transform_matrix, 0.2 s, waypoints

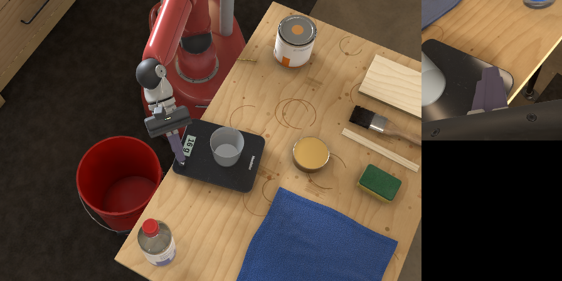R 607 -187 58, 82 8 -57, 9 -100 0, 0. Camera 1129 -250 1274, -40 11 -91, 29 96 -1
matrix: 0.563 0.094 0.821 0.607 0.054 -0.996 0.078 -0.187 0.825 0.000 -0.566 0.058; gripper: 0.000

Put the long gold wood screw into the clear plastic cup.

matrix: 0.562 0.129 0.817 0.597 0.073 -0.992 0.106 -0.179 0.824 0.000 -0.567 0.060; gripper: 0.034
